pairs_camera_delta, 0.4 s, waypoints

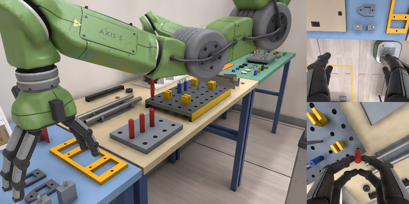R -11 -101 1128, 2 93 37, -93 15 -33, 14, tips 18 -14 147, 18 15 146, -18 7 143, -18 -7 143. L -175 114 440, 1 93 38, 63 -30 72, 126, tips 18 74 147, 18 -74 147, -18 -74 147, -18 74 147. Base. Camera 1322, -1 -93 -38

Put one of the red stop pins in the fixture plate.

R: position x=+0 y=+2 z=+0 rotation rx=+0.2 ry=-0.1 rz=+0.3 grip=-14 thumb thumb_x=+0 thumb_y=+9 thumb_z=-3 index index_x=+0 index_y=-13 index_z=-5 middle middle_x=+0 middle_y=-4 middle_z=-2 ring ring_x=+0 ring_y=+3 ring_z=-1 | L: position x=+0 y=+0 z=+0 | base forward=+0 left=+0 turn_left=+0.0
